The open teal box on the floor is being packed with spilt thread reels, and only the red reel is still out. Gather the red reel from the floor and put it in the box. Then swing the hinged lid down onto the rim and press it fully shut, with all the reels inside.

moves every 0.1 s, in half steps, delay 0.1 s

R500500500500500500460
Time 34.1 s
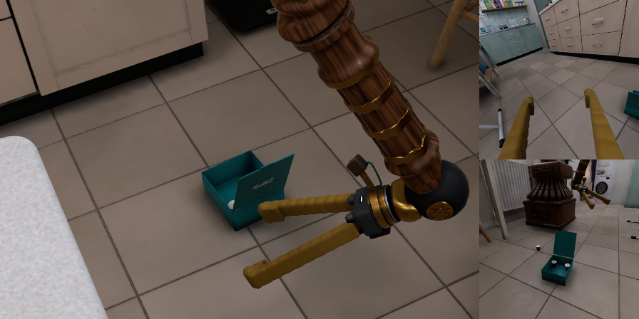C544 R481769473410544510516512598140

R507504510499502498460
R520514525497506497460
R534526544496510493500
R546536561495512489500
R553540571492514488460
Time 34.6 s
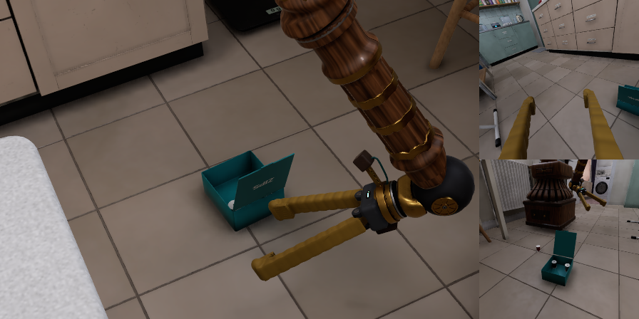C544 R488775482414548514523514596126

R556544575491516486460
R556544575491518486460
R556544575491518486461
R557544577493518485500
R557546577493518485500
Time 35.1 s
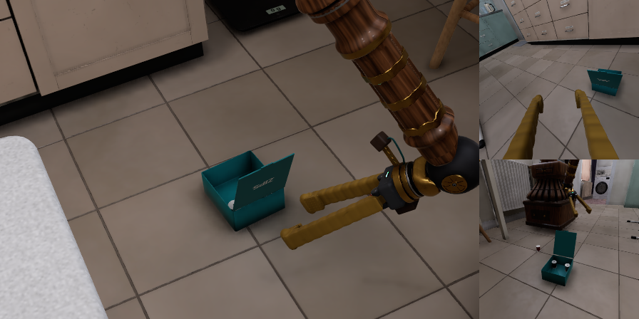C544 R503787503423560522539517590081

R558546574491516484500
R558546574491516484500
R556546575491518486500
R556546575493518485500
R555544575493518483500
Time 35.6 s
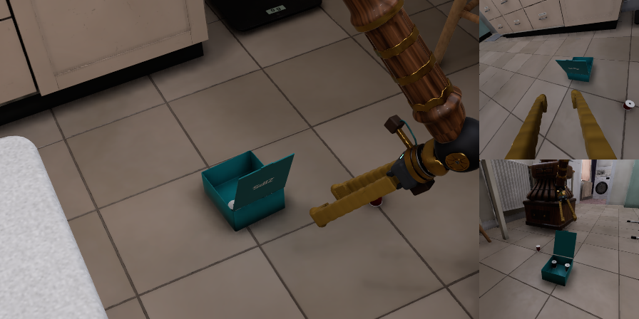C544 R519800524435571528555518582069

R556546575491518484500
R556546575491516486500
R555548575493516485500
R556548575491518484500
R556548573491518484500
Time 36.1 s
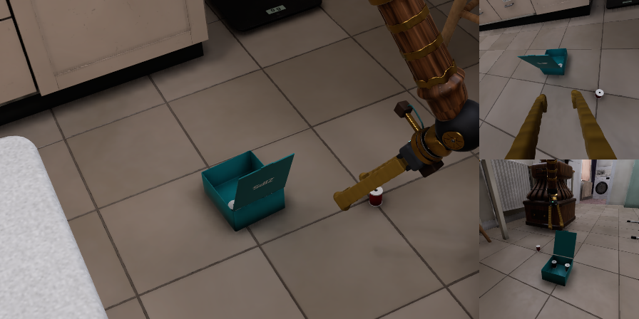C544 R534814545449580531569517570069

R553550571493516483500
R551552572493516485500
R551554570491518486500
R546554568491516486500
R535548552495512489500
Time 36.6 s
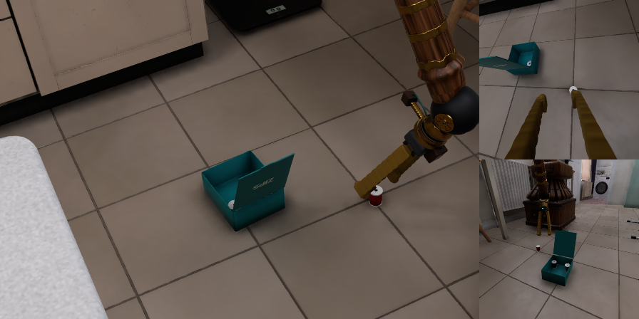C544 R548829565464588530580513558069

R521538533498506492500
R509524516
R502510506
hold
hold
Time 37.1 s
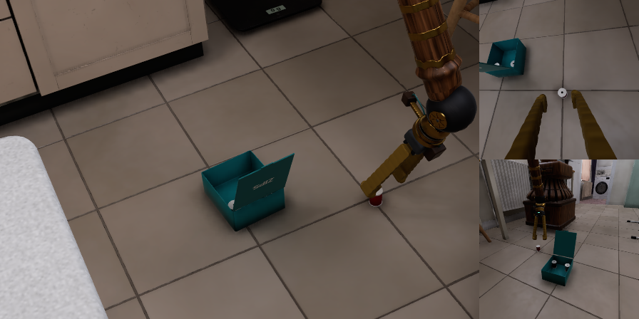C544 R551835570468590530582511556069

hold
hold
R500514506500502500500
R498530515
R494546521500502500500
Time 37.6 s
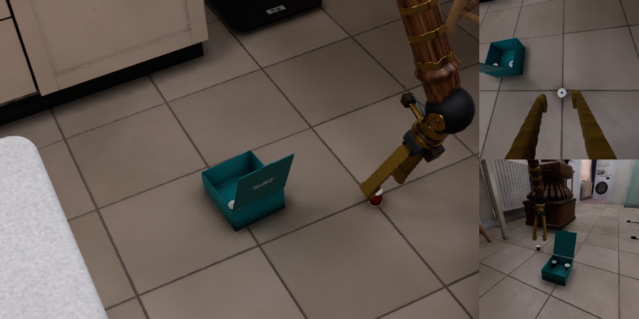C544 R550839572468590531583511555069

R490554522
R489552520
R489542518
R491532511
R492522509
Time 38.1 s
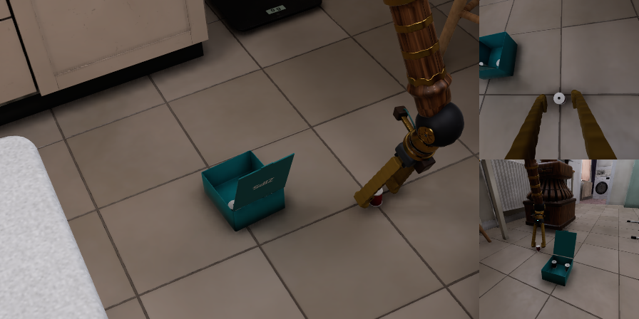C544 R547851576468590531583511555069

R495512506
hold
hold
hold
R500500500500502500460
R500500500500502500460
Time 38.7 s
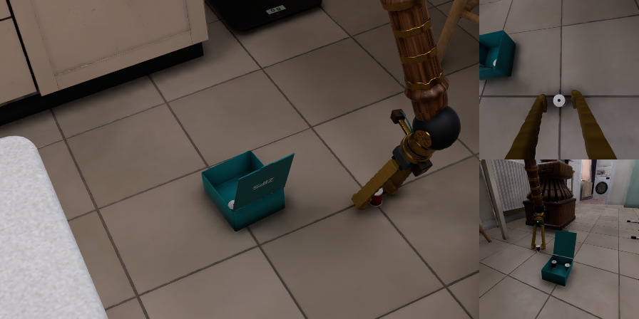C544 R547852577468590531583511554069

R502500499500500500460
hold
R500500500500500500460
R500498500500500500460
R500498500500500500460
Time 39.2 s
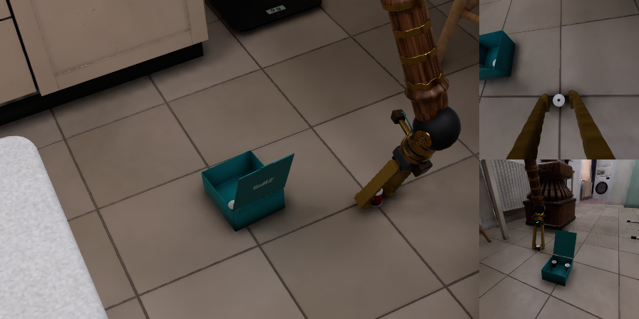C544 R547852577468590531583511554044

R500500500500500500460
hold
hold
hold
hold
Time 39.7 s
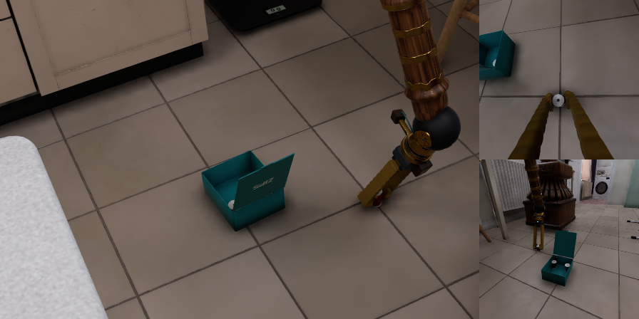C544 R547852577468590531583511554031

R498478501
R494452502
R485426511
R472412519500498500500
R454420533
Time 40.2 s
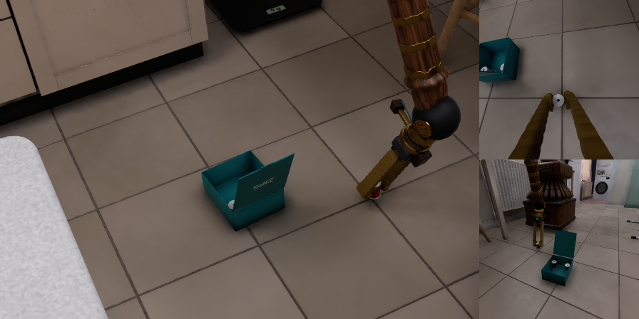C544 R545840578468589531583511554030

R436436545
R423458555500498500500
R415480556500496500500
R407494552500496500500
R402498543500494500500
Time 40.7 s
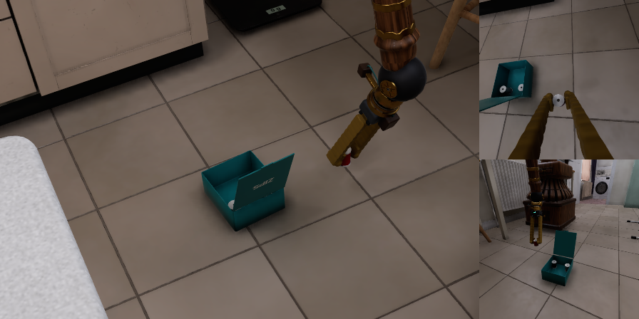C544 R525828591468590530582511556030

R398500527500494500500
R393500514501492502500
R394500503501490502500
R394500497501490502500
R395500491501492502500
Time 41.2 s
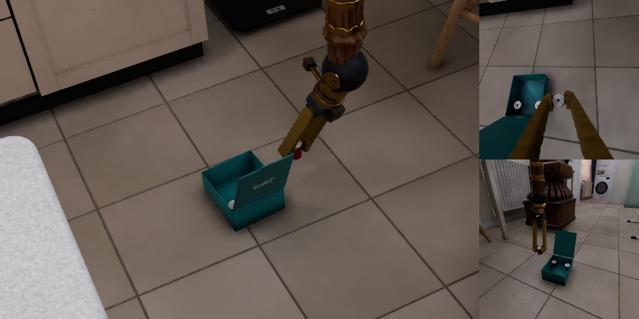C544 R496828596466590528578510562030

R395500484501490502500
R400500481501490502500
R406500479501490502500
R426500483
R450500486501496502500
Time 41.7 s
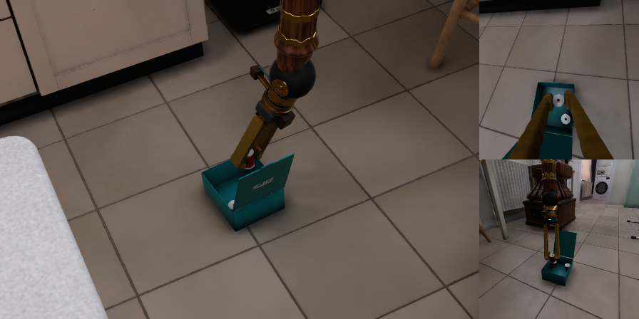C544 R468829591464590525572510568030

R477500492
R493498498499498502500
hold
hold
R502520501
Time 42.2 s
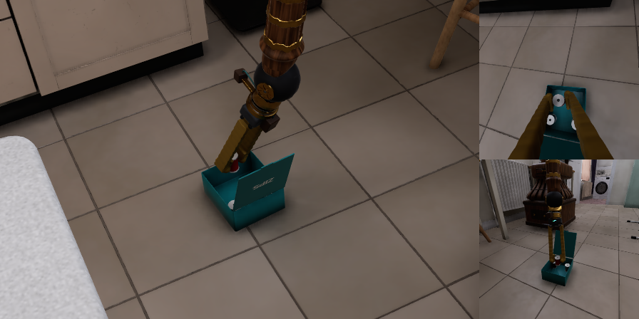C544 R464829590462589524571511569030

R503542503
R503560503
R501568504
R502566501
R500554500
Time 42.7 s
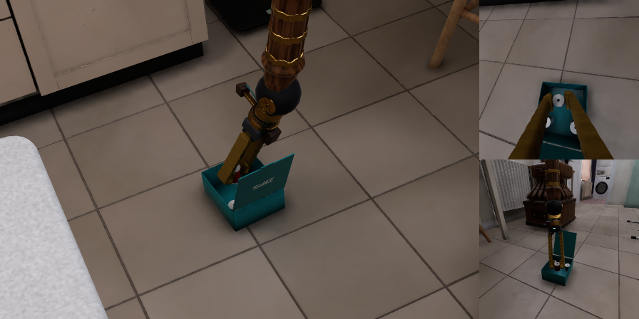C544 R464843591463590524571511569030

R500540500
R502528499
R500512500
hold
hold
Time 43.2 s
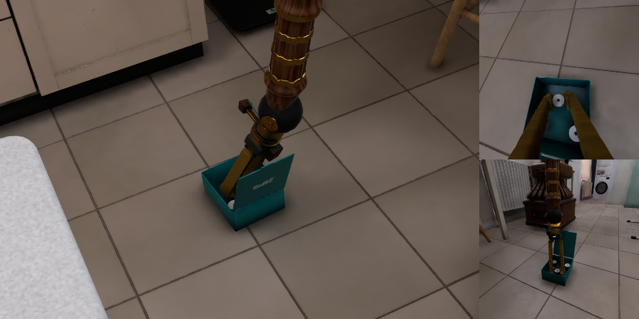C544 R464851591462589524571511569030

hold
R500502500500500500513
hold
hold
hold
hold
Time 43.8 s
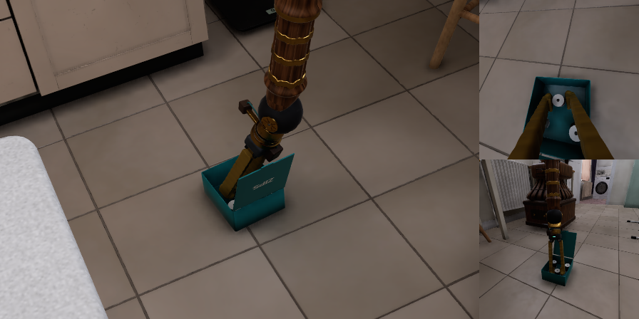C544 R464851591462589524571511569042

R500498500
hold
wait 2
R500476500
R500452500500500500460
R500426500500500500460
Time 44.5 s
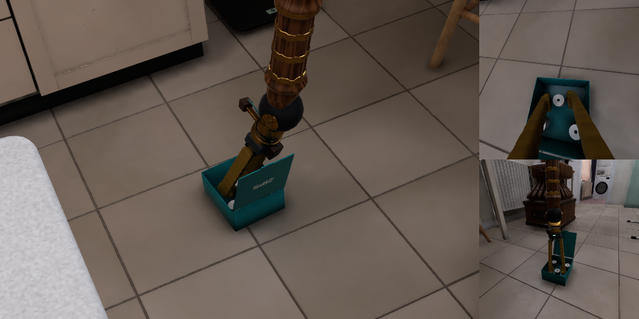C544 R464846591462589524571511569044

R503410495499500498460
R507400488
R513400479499500498462
R517402468499498498500
R523408458
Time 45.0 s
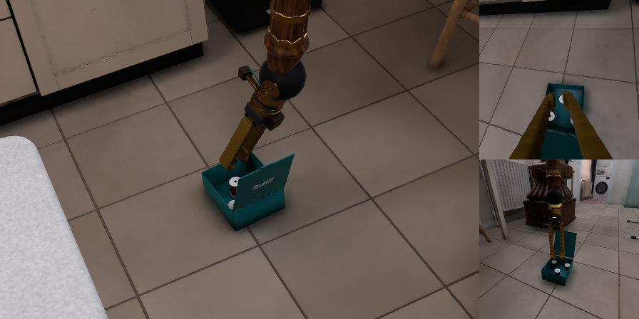C544 R468817585462589525570511570008

R528416448499496498500
R532424440500496500500
R538432432498496501500
R540440425498494499500
R543444422499494498500
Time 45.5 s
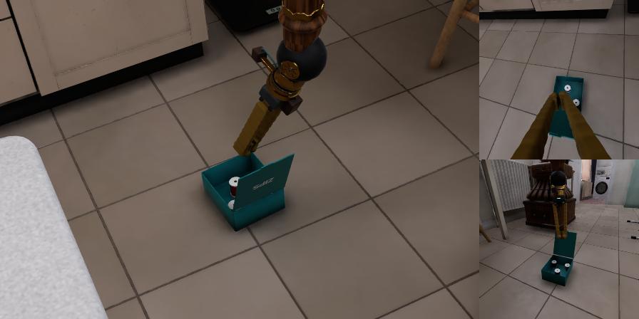C544 R478798567460589523567511573000

R543448422500494500500
R544462418498494501500
R546484417498492499500
R540524431500494500500
R528566449500496500500
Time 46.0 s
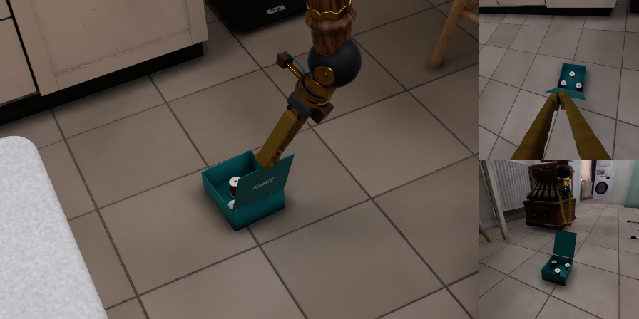C544 R489794548459588522563511577000

R515588473
R504590493
R499572502
R499548504
R499524502
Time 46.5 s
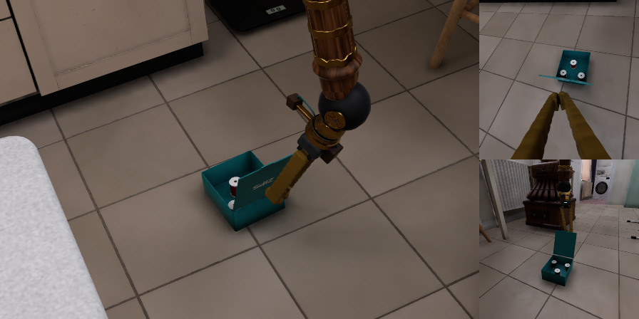C544 R491814545459589521563511577000

hold
hold
hold
R492486515
R483472532500502500500
R470466553501504502500
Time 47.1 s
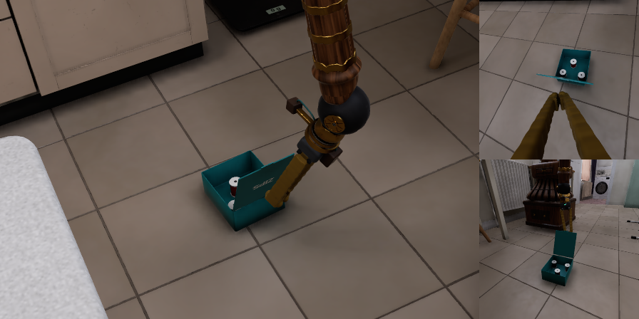C544 R489812548459588521563511577000

R463468570501506502500
R460478579500508500500
R455490585501508502500
R454504583501506502500
R454514583502506501500
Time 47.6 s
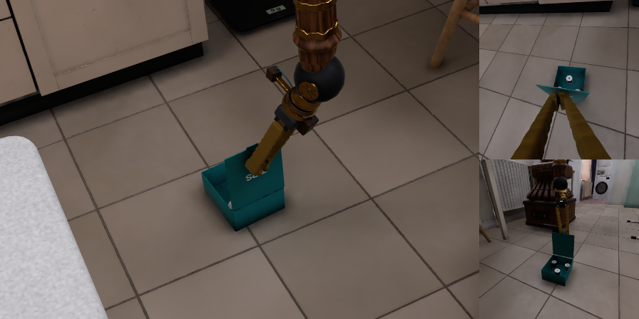C544 R477808570459588524568512573000

R456524581502506501500
R458536576502506501500
R461548571503504503500
R465558563503504503500
R472566551503504503500
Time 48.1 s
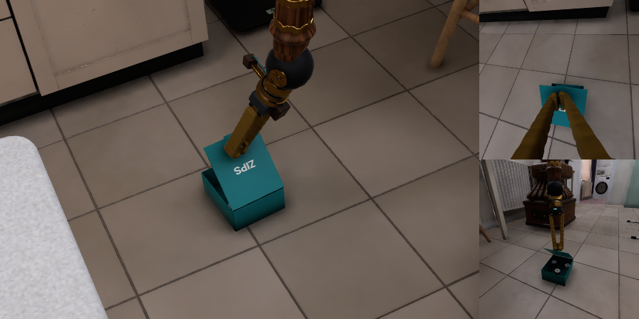C544 R466818589459588526571512570000

R476568539
R485560526503502503500
R492548515
R496536507
R499526504
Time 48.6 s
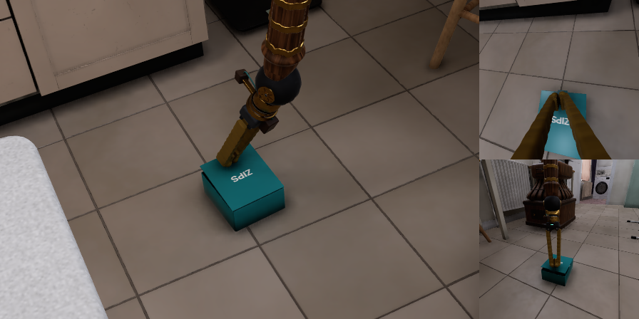C544 R461834597459587528572512569000

R499512502
hold
hold
R500484500501500502540
R502460499501500502540
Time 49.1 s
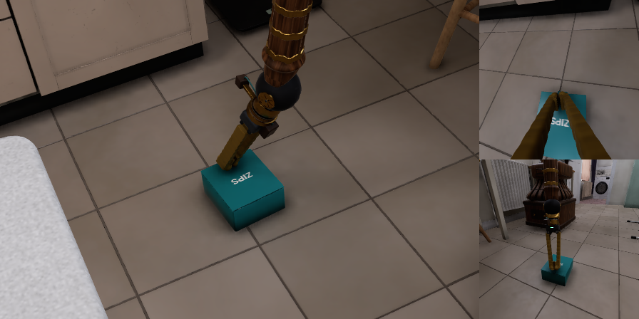C544 R461834597459587528572512569000

R507432496500500500540
R517414488500500500540
R526406482500500500540
R535410477499500498540
R536414474498500499540
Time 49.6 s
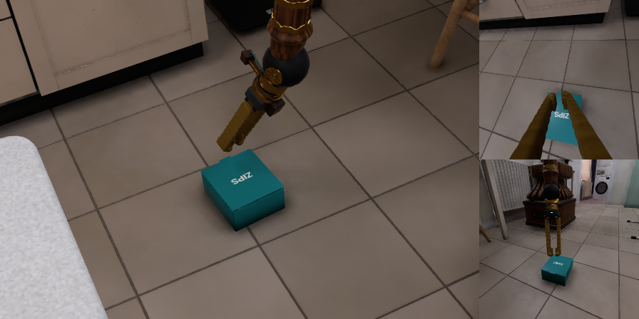C544 R467812593458586529572512569024

R536422474498500499540
R530440480499500498540
R521460485499500498538
R510480493
R501492498
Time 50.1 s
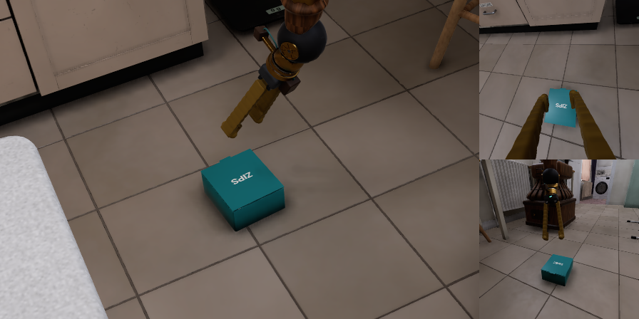C544 R474798589458586529572512569068

hold
hold
hold
hold
hold
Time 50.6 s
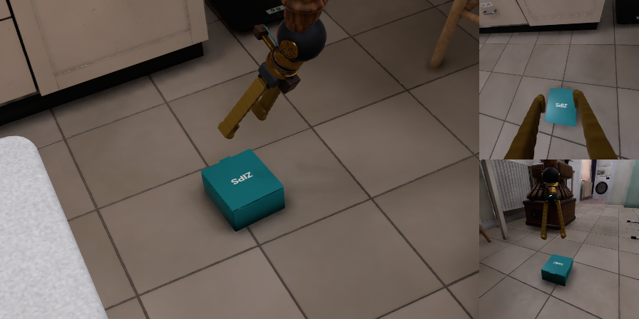C544 R473798589458586528572512568079

hold
hold
hold
hold
hold
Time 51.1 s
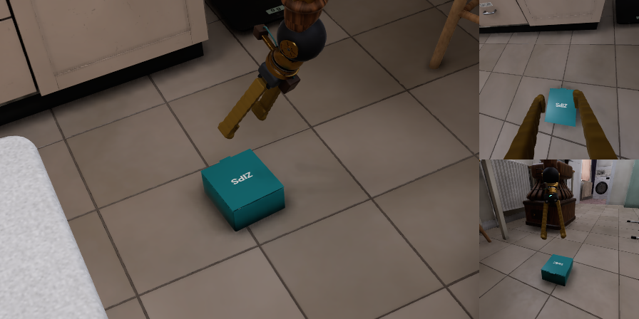C544 R473798589458586528572512568079

done
